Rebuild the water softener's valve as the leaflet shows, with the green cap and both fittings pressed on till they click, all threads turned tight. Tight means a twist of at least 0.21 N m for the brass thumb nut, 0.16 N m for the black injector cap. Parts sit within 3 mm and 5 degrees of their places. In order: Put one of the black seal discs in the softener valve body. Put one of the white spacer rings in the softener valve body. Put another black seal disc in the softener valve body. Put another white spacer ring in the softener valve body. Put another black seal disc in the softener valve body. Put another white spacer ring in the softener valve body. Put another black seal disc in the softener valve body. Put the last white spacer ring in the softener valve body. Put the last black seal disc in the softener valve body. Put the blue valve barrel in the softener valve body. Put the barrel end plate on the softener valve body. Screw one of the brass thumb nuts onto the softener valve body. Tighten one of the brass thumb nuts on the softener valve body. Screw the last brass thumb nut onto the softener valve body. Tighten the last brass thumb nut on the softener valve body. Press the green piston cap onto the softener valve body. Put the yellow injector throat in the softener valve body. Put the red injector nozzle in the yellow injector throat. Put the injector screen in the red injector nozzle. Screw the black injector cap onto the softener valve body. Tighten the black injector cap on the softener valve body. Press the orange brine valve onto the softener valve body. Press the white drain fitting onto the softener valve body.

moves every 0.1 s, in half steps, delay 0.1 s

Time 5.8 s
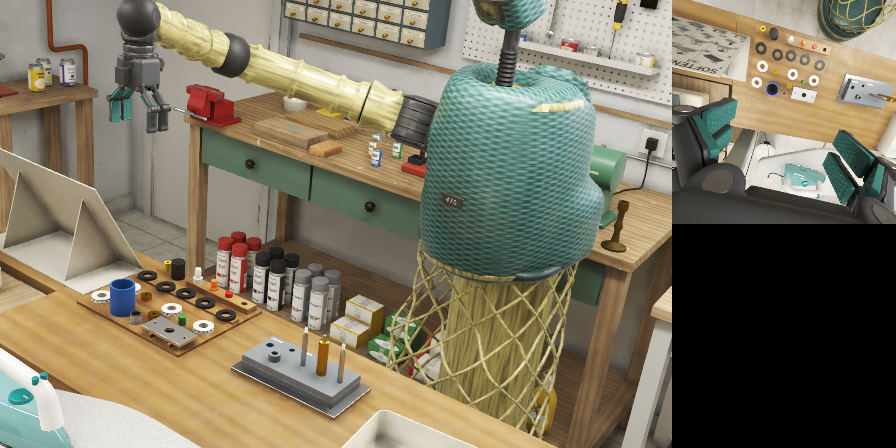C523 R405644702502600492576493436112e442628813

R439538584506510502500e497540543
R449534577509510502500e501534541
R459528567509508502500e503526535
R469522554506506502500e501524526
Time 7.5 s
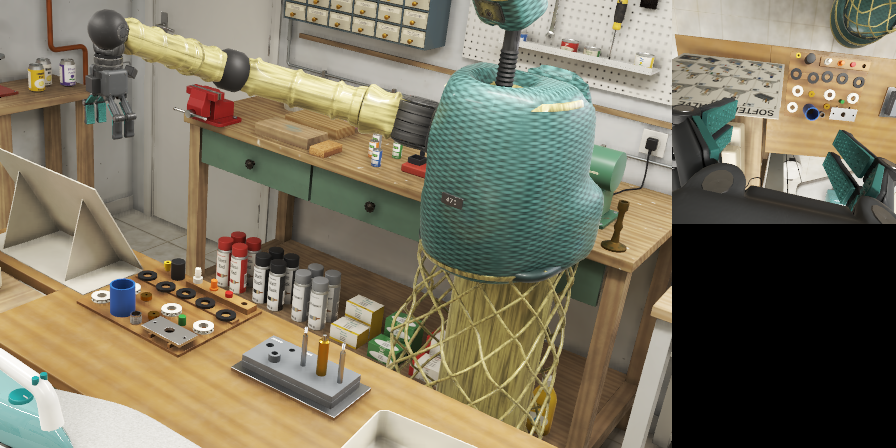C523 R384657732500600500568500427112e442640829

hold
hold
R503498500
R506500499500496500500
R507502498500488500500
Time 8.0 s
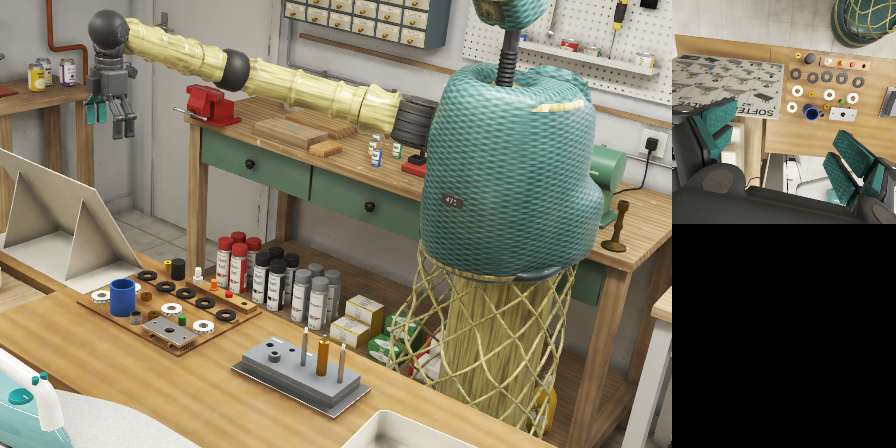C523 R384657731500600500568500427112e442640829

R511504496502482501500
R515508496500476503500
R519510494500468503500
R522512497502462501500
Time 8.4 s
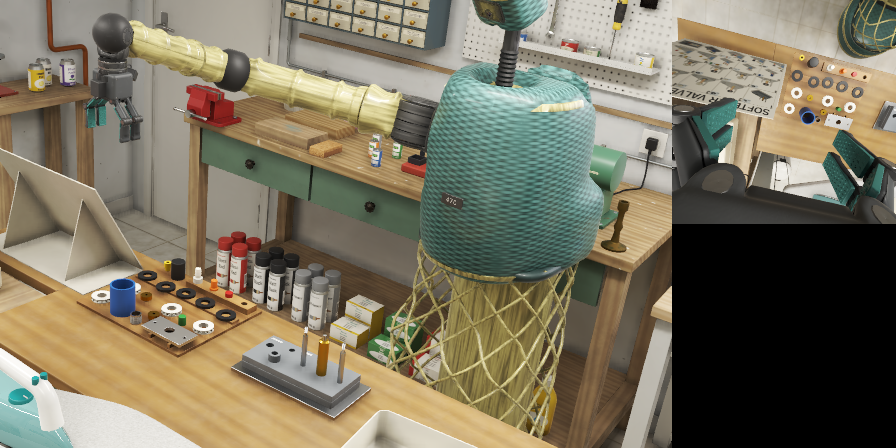C523 R387659731499600500579501439112e442641830

R526516495500456500500
R529520495500450500500
R532522494502446501500e505494516
R535522494502444501500
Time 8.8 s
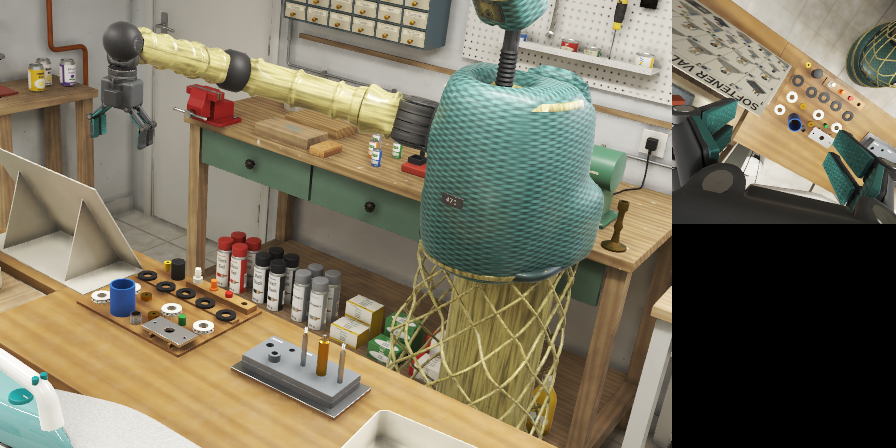C523 R392663730498600500596502471112e443641833

R539524495500442500500
R541528496501440498500
R540530497501440498500e506498519
R541530499501440498500e505494516
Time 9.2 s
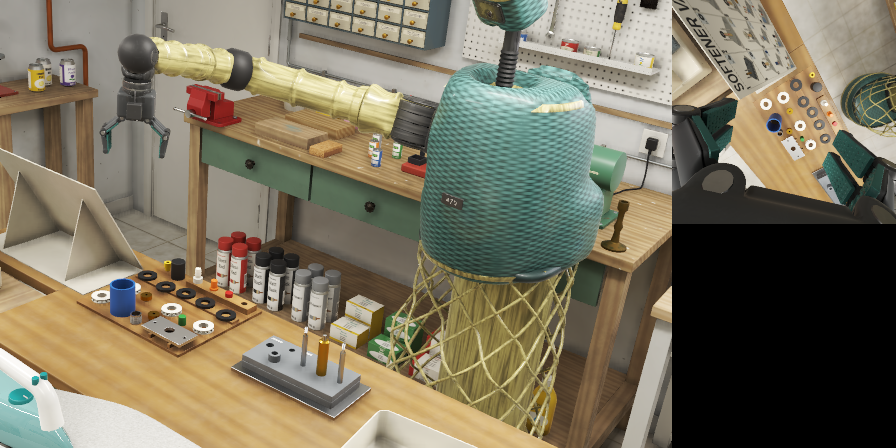C523 R400669729497600500599503515112e444641837

R544528498501440498500e505498516
R543528500501444498500e505502516
R542526501501446498500e505502516
R539526502500450497500e505502516
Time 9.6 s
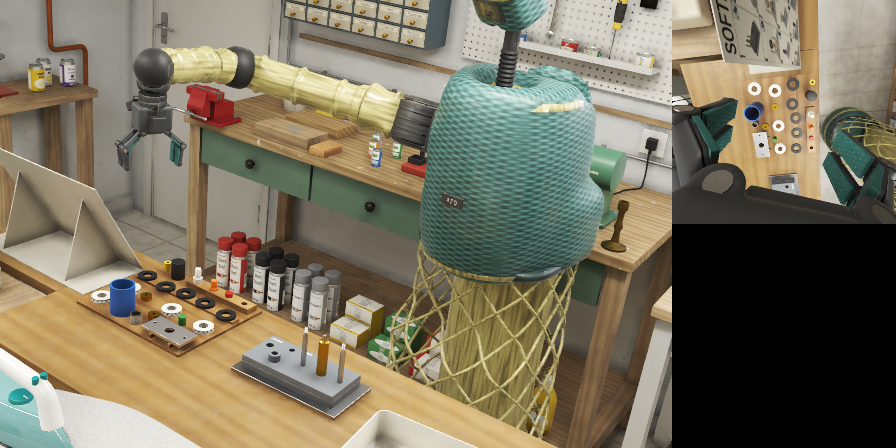C523 R409676729497600500582502557112e445641841

R536524502501456496500e505500514
R532520501500462497500e505500514
R529518502500466497500
R524514501501472498500
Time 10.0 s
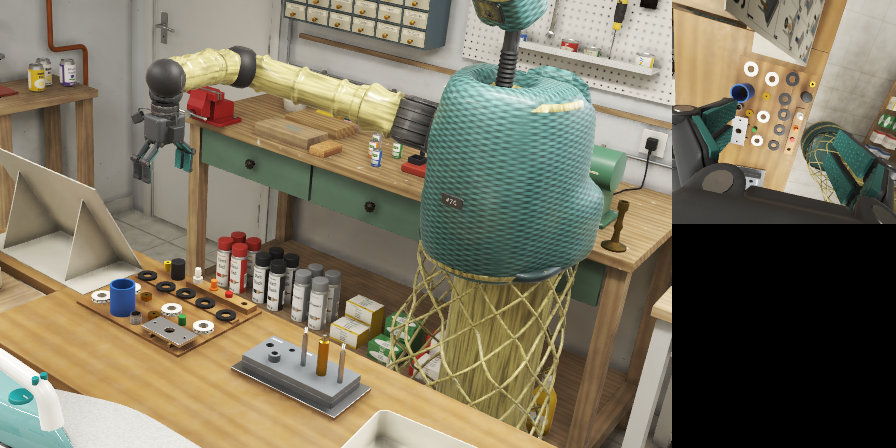C523 R417681729499600500560501580112e446641845

R517510500501480498500
R511506498500488497500
R507502500
hold
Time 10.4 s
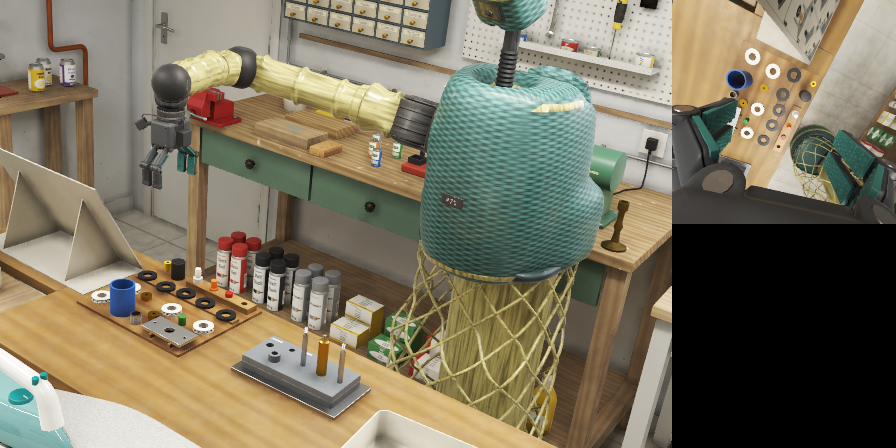C523 R420683730500600500548500588112e446642846

hold
hold
R501518498
R501540498
R500564500
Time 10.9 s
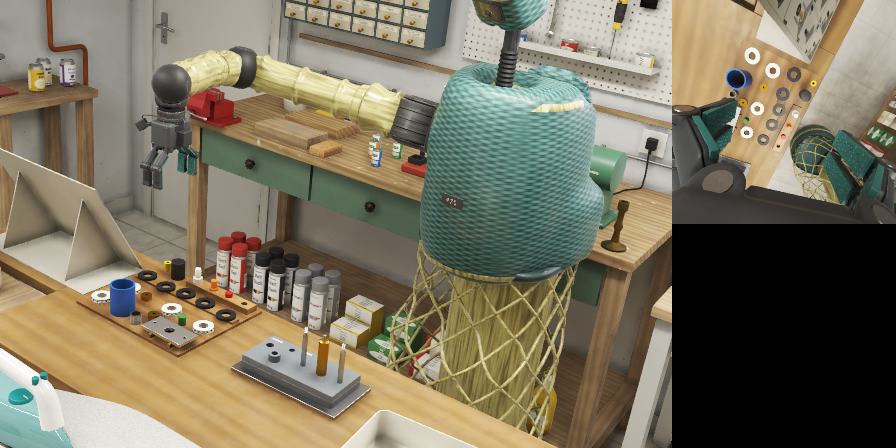C523 R420684730501600500548500588112e446642846

R502576501
R503586500
R503584500
R503580500e499524504
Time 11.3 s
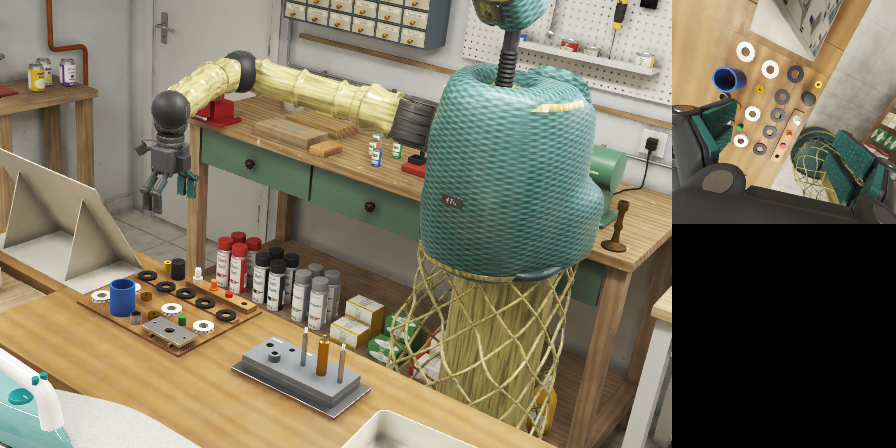C523 R420698730501600500548499587112e446645847

R502572501499498502500e499526502
R502562501
R501548498
R503536500
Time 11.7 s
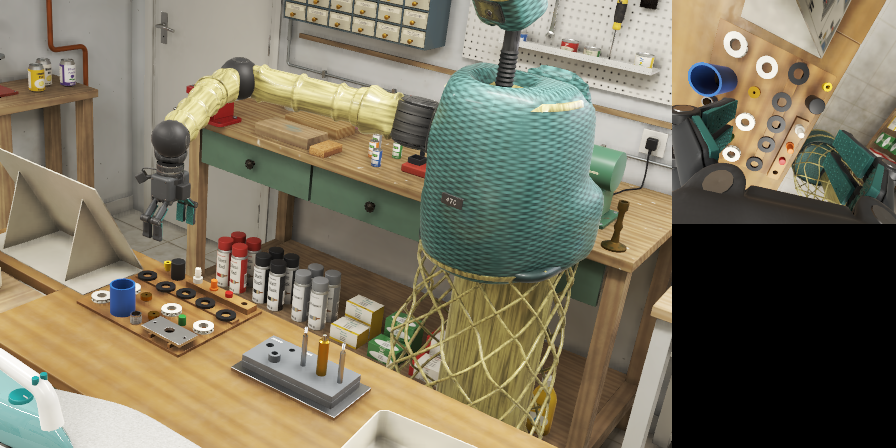C523 R420717730500600500548500588112e446650847

R503526500
R501512498
R501502498
hold
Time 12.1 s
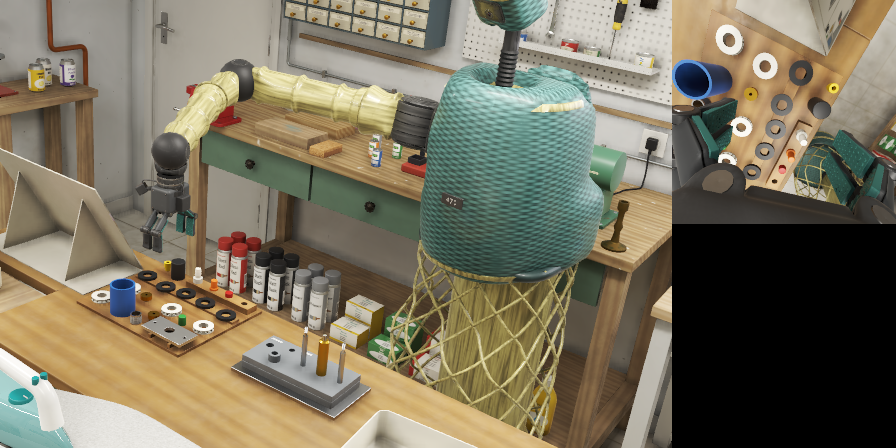C523 R420723730500600500548500588112e446651846

hold
R498516499500500500460
R495538496500500500460
R494554495502500501460
R495560496500500500465
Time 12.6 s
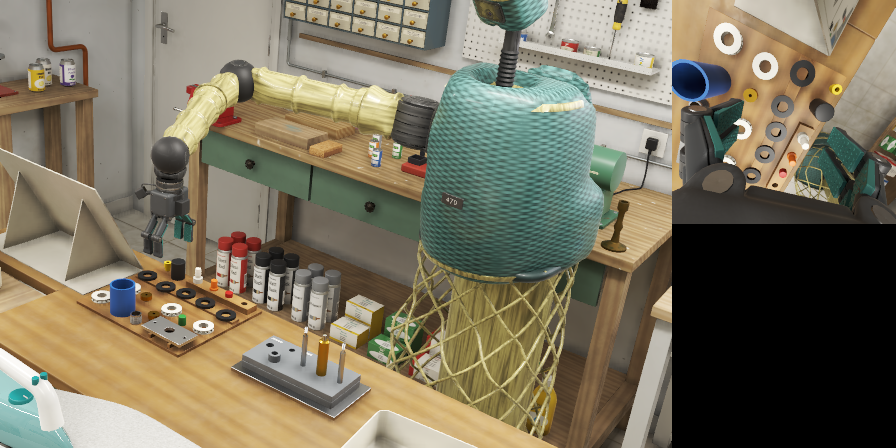C523 R419727729500600500548500588091e445652846

R500554497e496520492
R503546500
R502536501
R501526498
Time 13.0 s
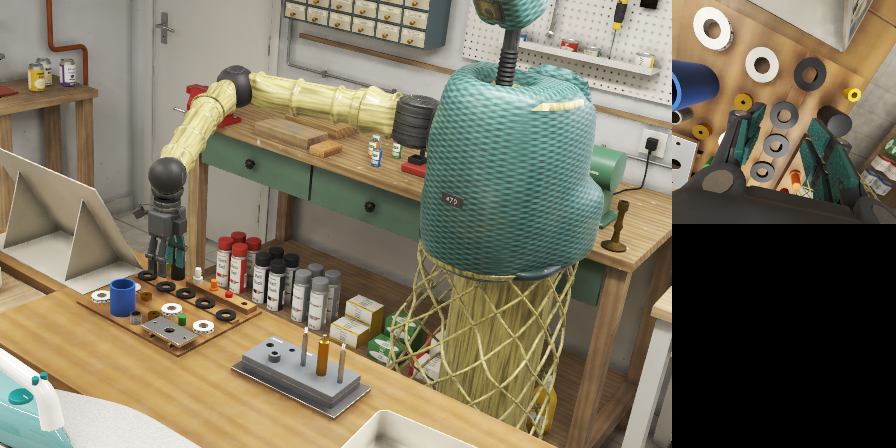C523 R419739729501600500548500588057e445655843

R501512498
hold
hold
hold
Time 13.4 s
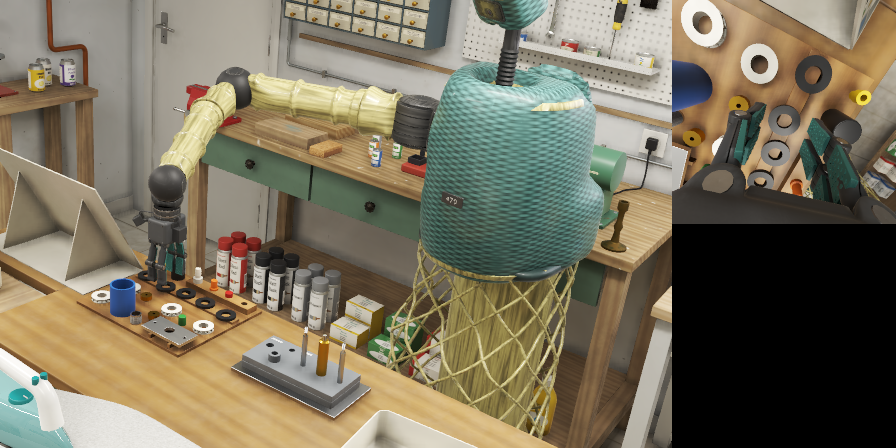C523 R418743729500600500548500588057e444656843

R503518500
R502534501
R500534500
R500522500
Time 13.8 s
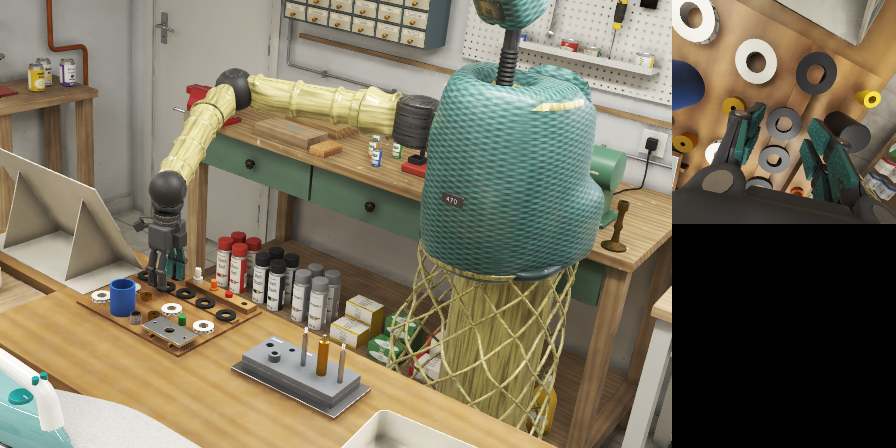C523 R418748729500600500548500588057e444657842

R503510500
R503502500
hold
R500500500502500501484
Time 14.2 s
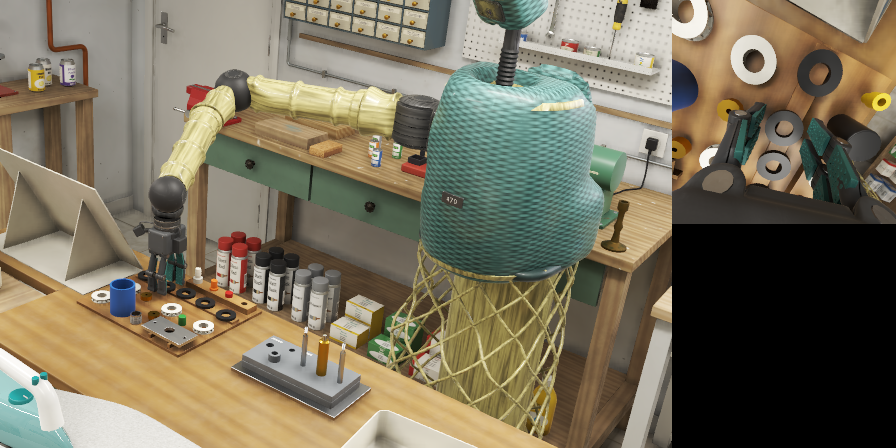C523 R419750729500600500548500588057e444657841

hold
hold
hold
R503496500
R503482500500500500496
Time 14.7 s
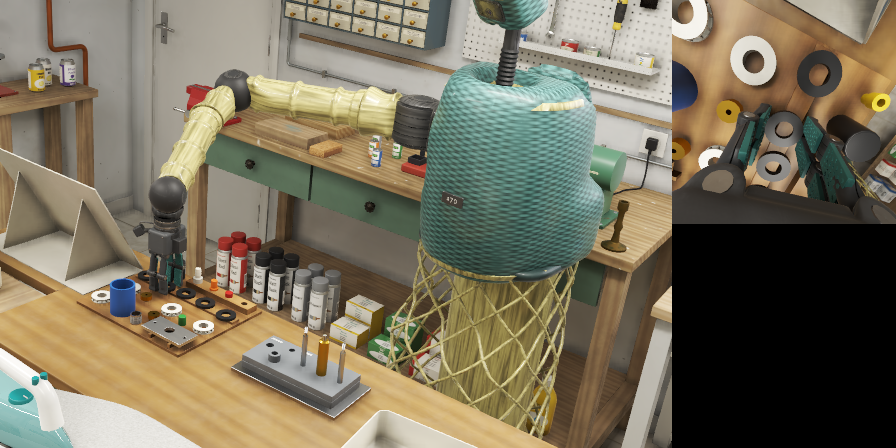C523 R418750729500600500548500588044e444657841

R501468498
R501464498
R501468498e503498510
R500482500
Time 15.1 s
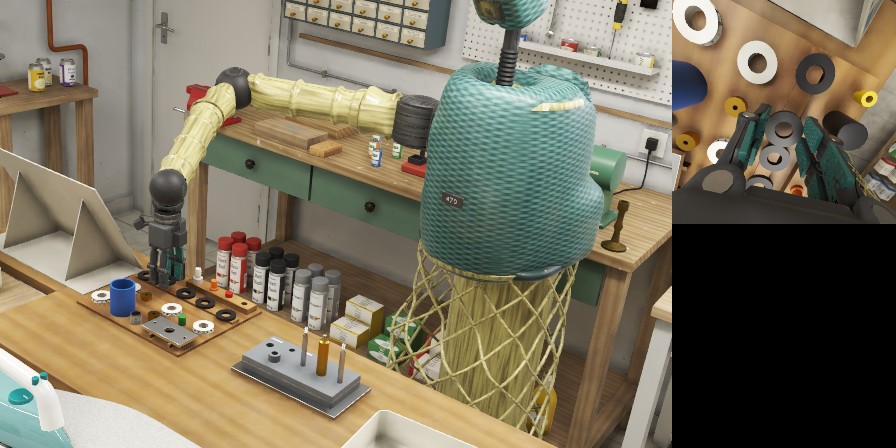C523 R419745729500600500548500588044e444656842

hold
hold
hold
R501476498
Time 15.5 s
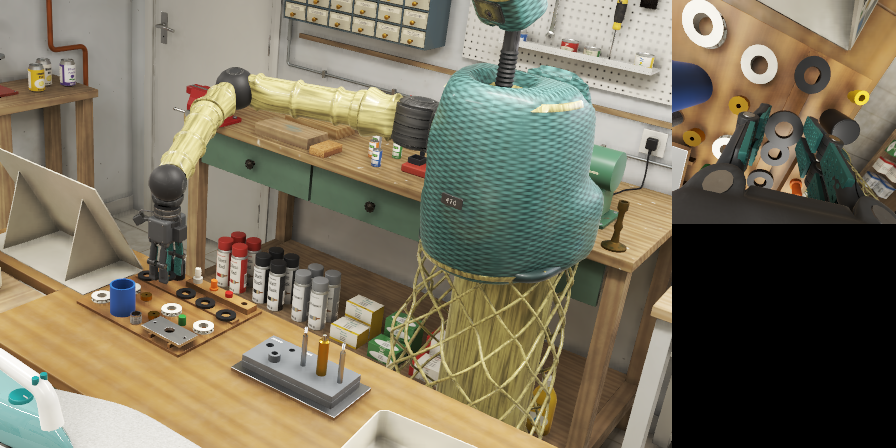C523 R418743729500600500548500588044e444656843

R501448498
R503422500
R505410496500502500500
R512402487e502480504
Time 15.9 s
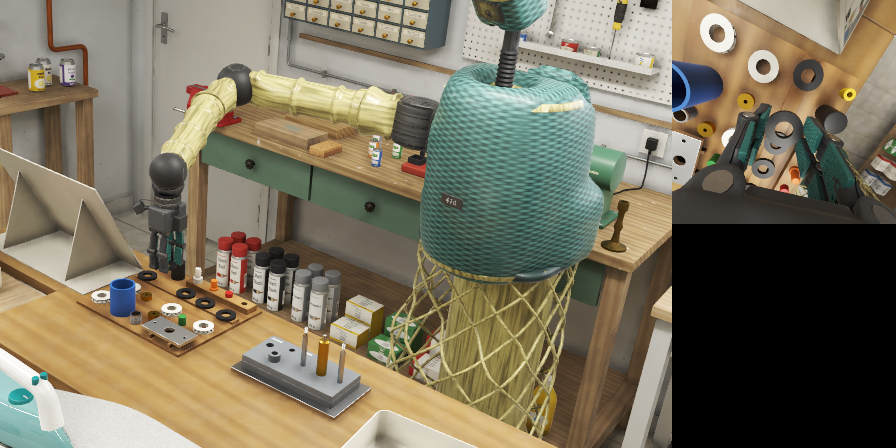C523 R418733729500600500548500588044e445653844

R522402477e497482490
R538412463
R553428450
R565452437500502500500
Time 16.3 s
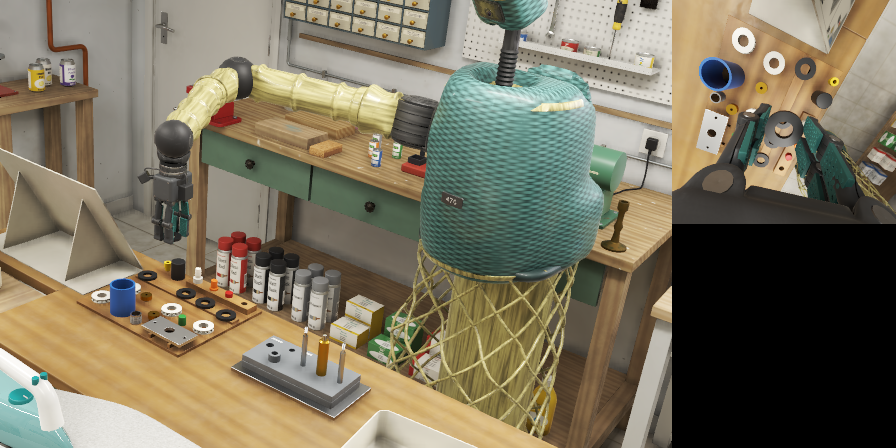C523 R422714726500600500549501587044e445648843

R573470430
R577488428501502498500e485486434
R575496427e485496431
R577500425500502500500
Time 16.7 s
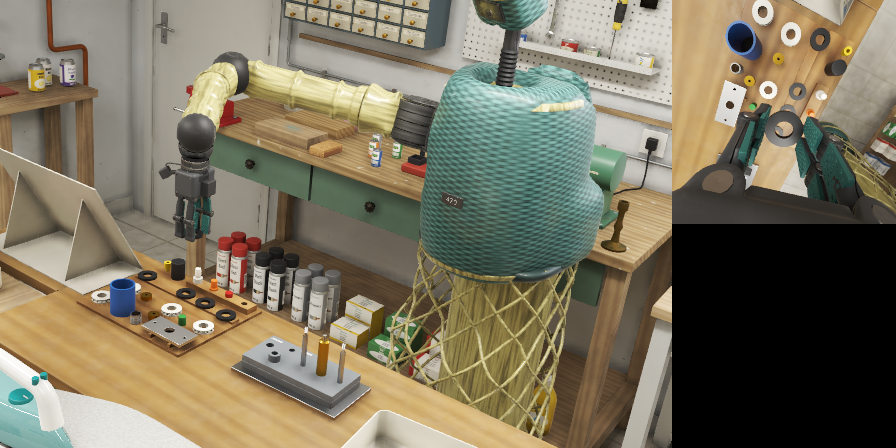C523 R438705710500600500550500587044e442643830

R578500426
R581500426498502499500e492490421
R578498426498502499500e495492421
R575500427498502499500e497494418
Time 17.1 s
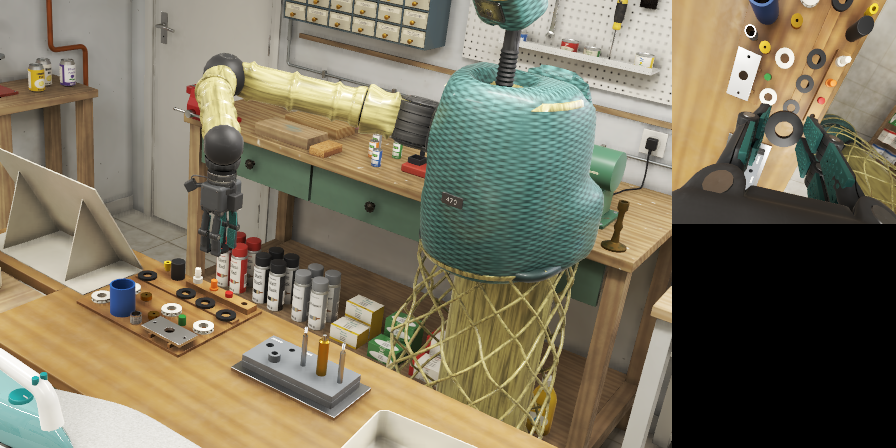C523 R456705694500600501551500586044e439641813

R575500427e501492413
R577500428500502500500e504490408
R577498428e508490406
R578498426498502499500e512492408
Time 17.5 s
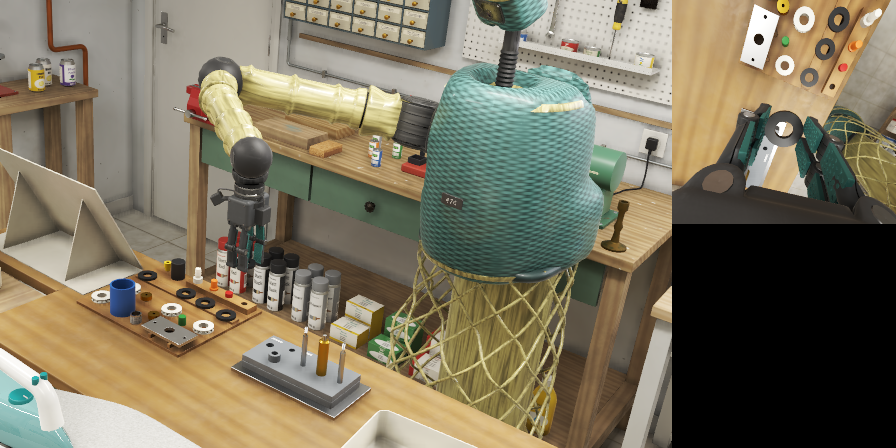C523 R472705678500600501552500585044e440639793

R577500428498502499500e515492411
R575500427e519492409
R575500427499502502500e523494407
R578500426e526494409
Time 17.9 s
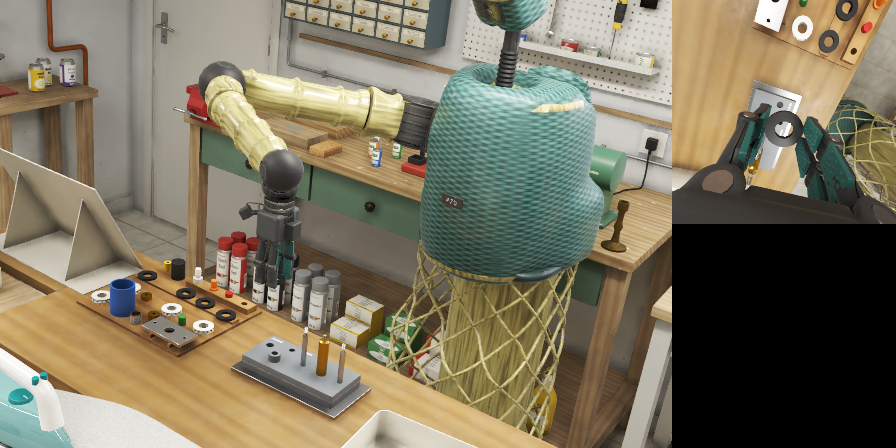C523 R487705664500600501553499585044e443637773

R577502428498502499500e530498410
R571504433498502499500e532500414
R564506438e530500427
R556508449498502499500e528506436
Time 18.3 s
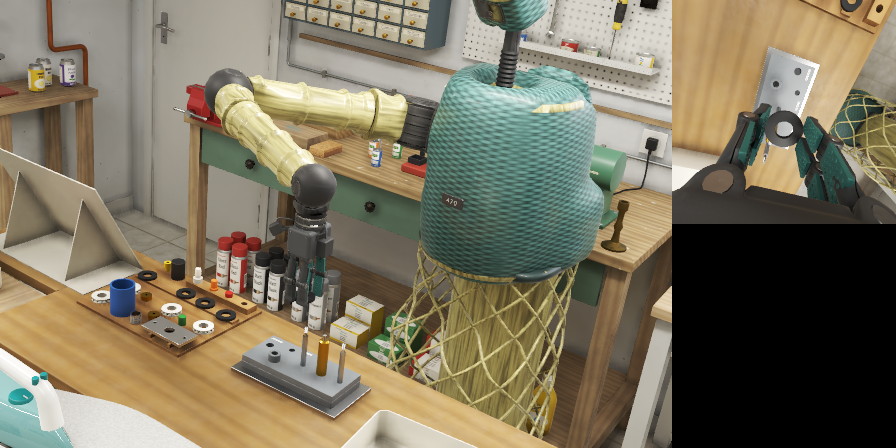C523 R505706647500600501555499584044e450636752

R545512461e523510450
R526516475
R512520487
R506512495
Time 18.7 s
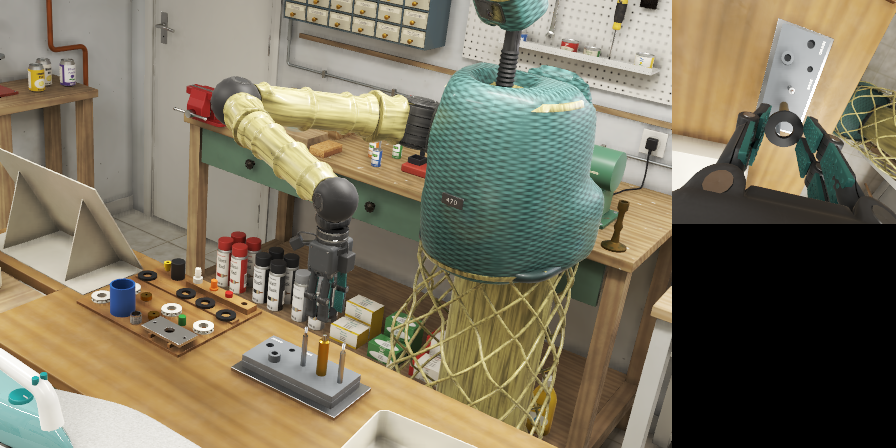C523 R515708638500600501555499583044e455637741

hold
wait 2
R500500500
hold
R499502502
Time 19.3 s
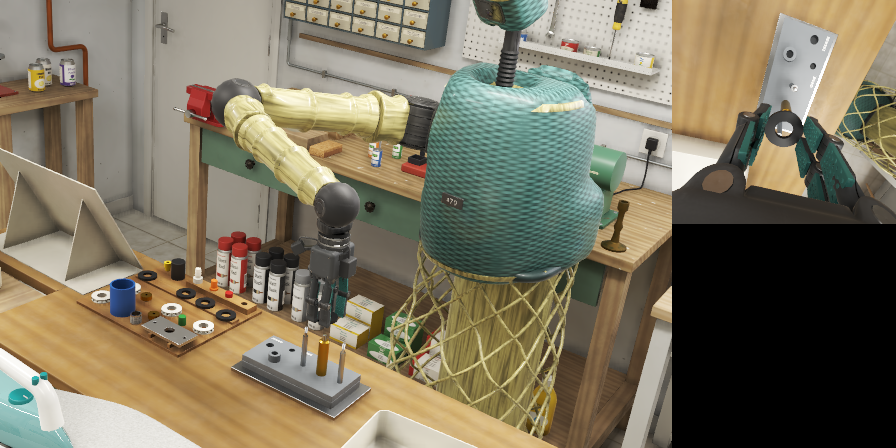C523 R516710637500600500555500583044e455638740

hold
hold
R500500500
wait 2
R503520502
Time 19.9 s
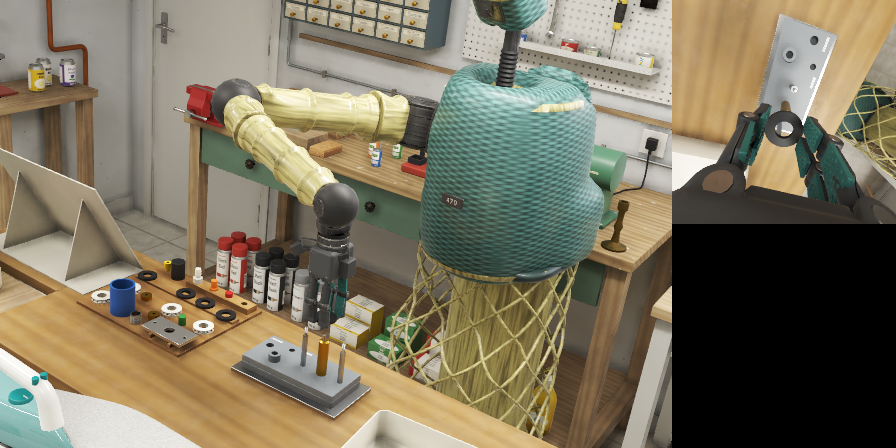C523 R515710637500600500555500583044e455638740

R504540505500502500500e497520500
R502548504e498530496
R502542501e498526496
R502534501e498514499
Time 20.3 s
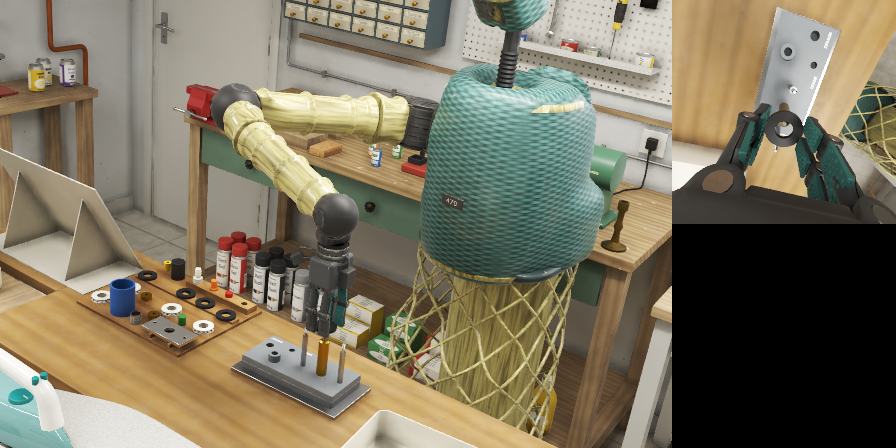C523 R516717638500600500556499583044e455642740

R502532501e501516496
R500530500e501518496
R500530500e501516496
R500540500e501518496
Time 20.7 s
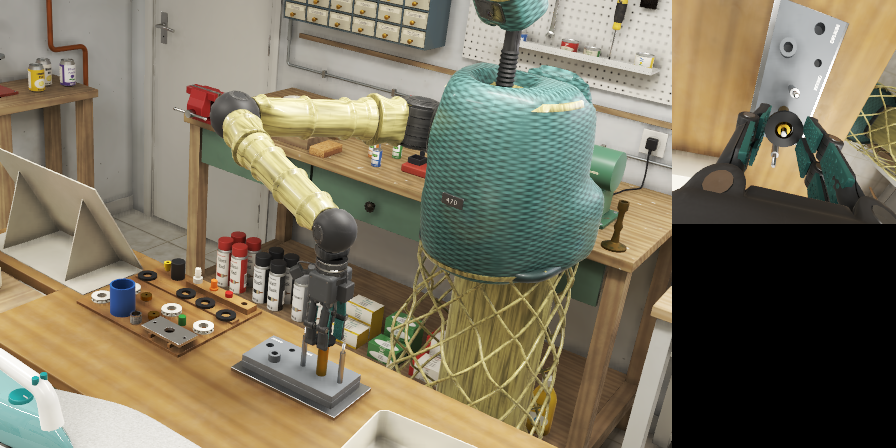C523 R516725638500600500556500583044e455645739

R500552500499500502500e500526497
R500558500e500530497
R500552500e501528496
R500542500e502526494
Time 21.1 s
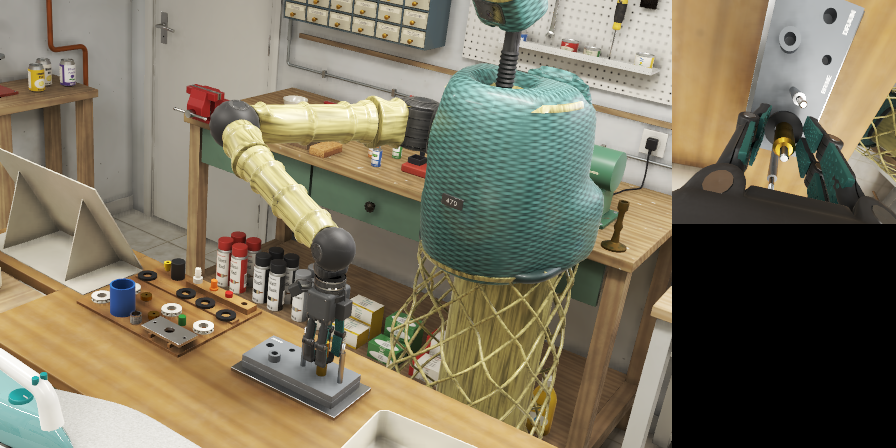C523 R516735638500600500556500583044e455651738

R500532500
R500524500
R500518500
hold
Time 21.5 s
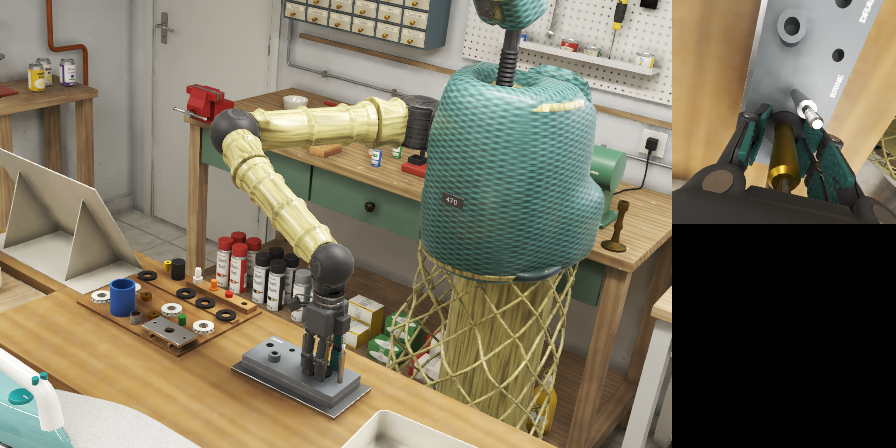C523 R516743638500600500556500583044e455655737

hold
R500504500500500500512
hold
hold
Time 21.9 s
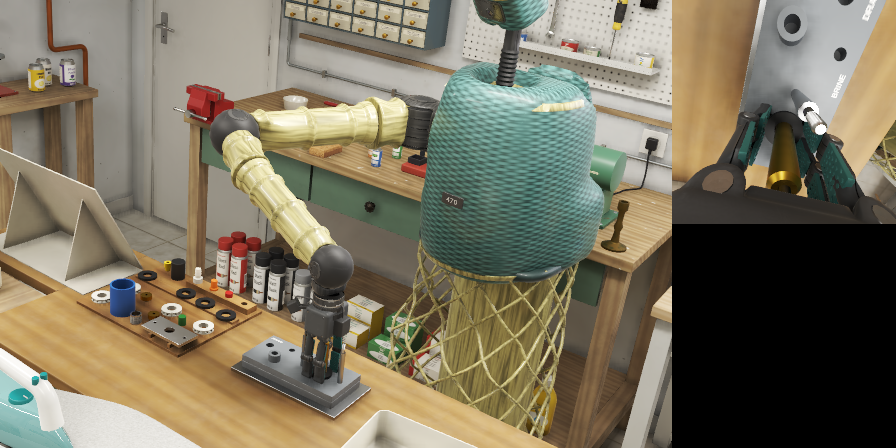C523 R516743638500600500556500583047e455655737

hold
R503490500
R503466500e495484504
R500436500e498468506
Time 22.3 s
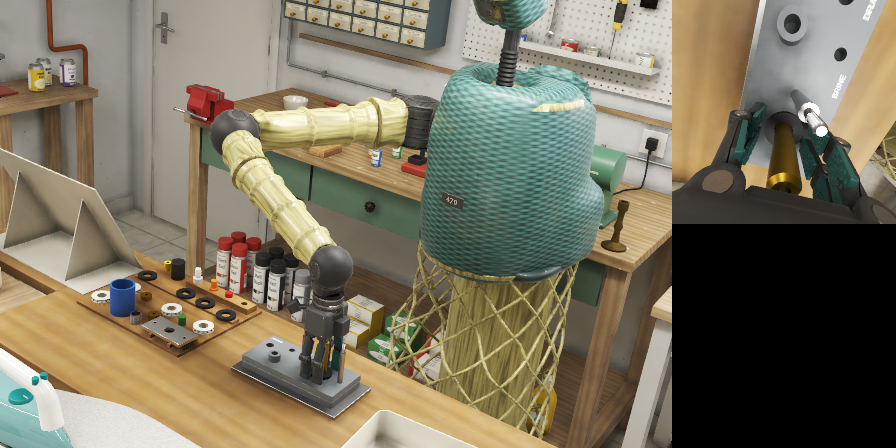C523 R516743638500600500556500583056e455655737

R500412500e497452510
R498400503e496448515
R491394506500496500500e494446521
R470416520502488501500e486462535
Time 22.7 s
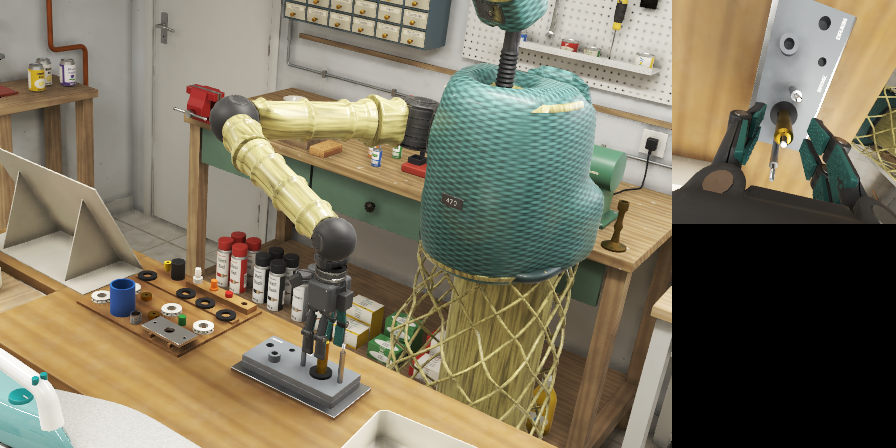C523 R516726638500600499556501583056e454646740

R440448543503476500500e472476564
R418476559501466498504e463490585
R412492564500464500500e464504588
R412498564502464501500e466506592
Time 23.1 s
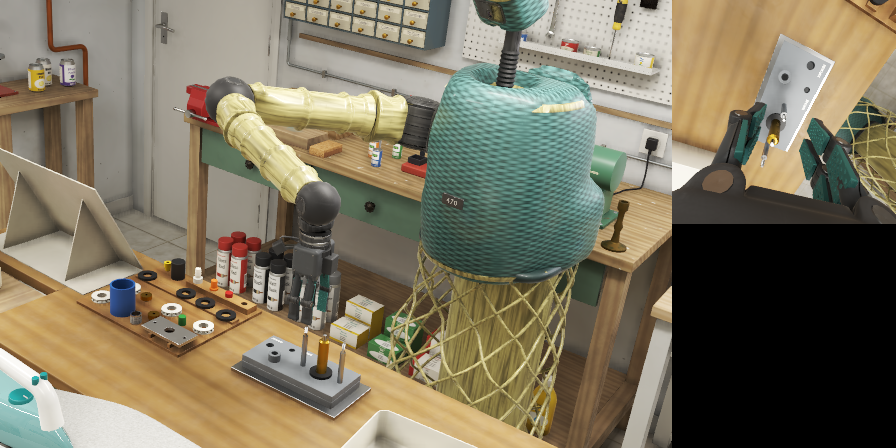C523 R504713646500600499542500591057e449640753

R413498562503464500500e472504587
R412500564503464500500e474510591
R412500564500464500500e479508587
R413502562500464500500e483506585
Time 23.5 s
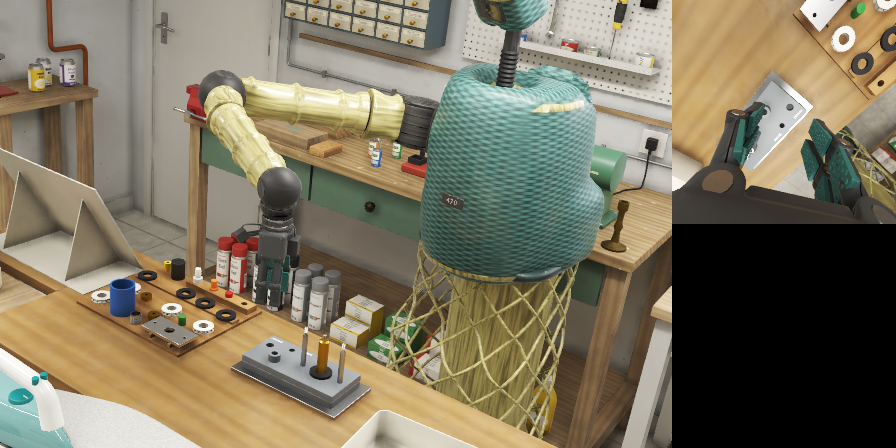C523 R484712660500600500515500599060e442642772

R413502562502464501500e486508585
R416510562502466501500e490510580
R416518562502466501500e492516577
R418534559500466500500e495522566
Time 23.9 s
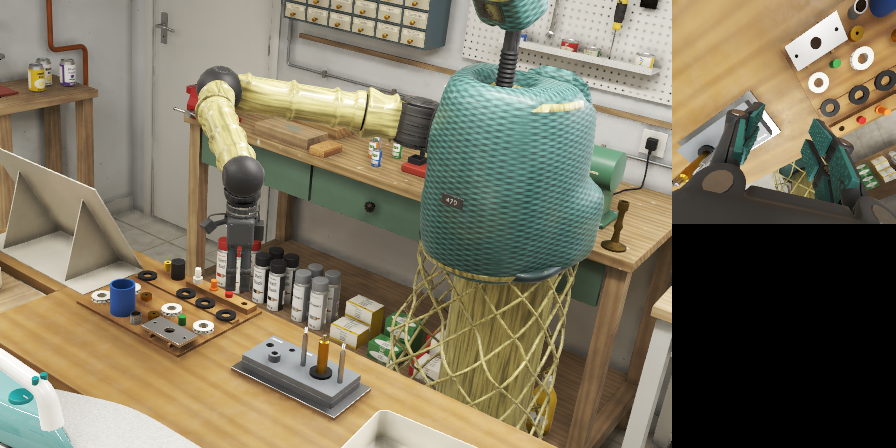C523 R465714674500600500488500599060e439644791

R429554551500470500500e497524558
R445570539502478501500e498532536
R470582523502488501500e498538516
R488582509499494502500
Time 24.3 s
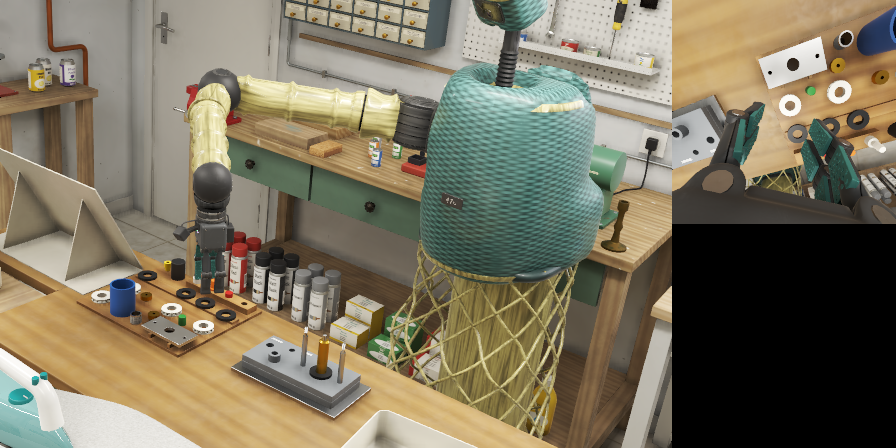C523 R449725685501600500466500594060e438649803

R496570502
R502556501
R503542500e499522494
R501524498
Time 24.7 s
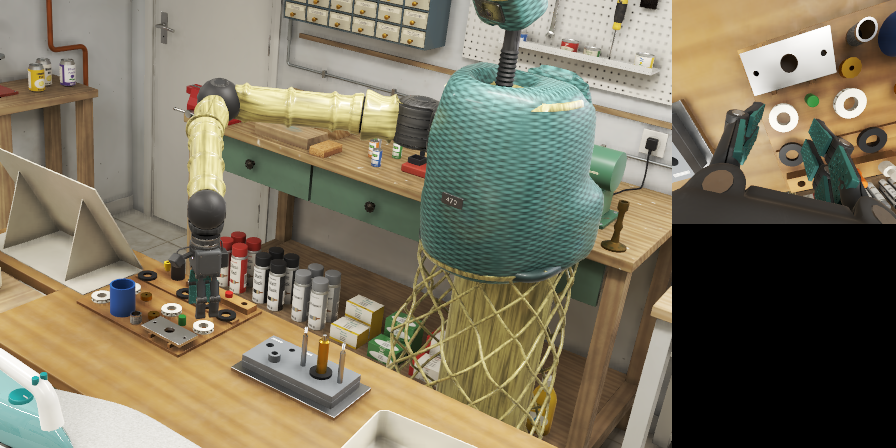C523 R447741686500600500464500593060e438655803

hold
R503500500500500500500
R503498500
hold
